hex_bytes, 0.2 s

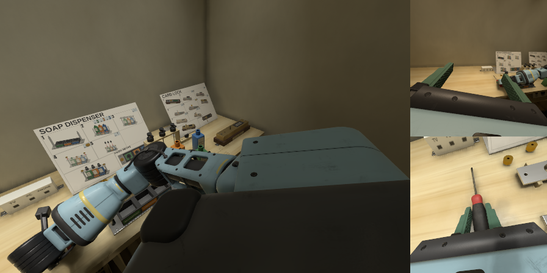R -470 549 266, -51 70 50, 70 -1 71, 31. L -434 153 -257, -55 7 83, 83 14 53, 110. Base. Head -74 32. Camera 574, 0 53 85, 100 0 0

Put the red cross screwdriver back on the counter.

7FD800804800800800953800800800800800800000800800800800800
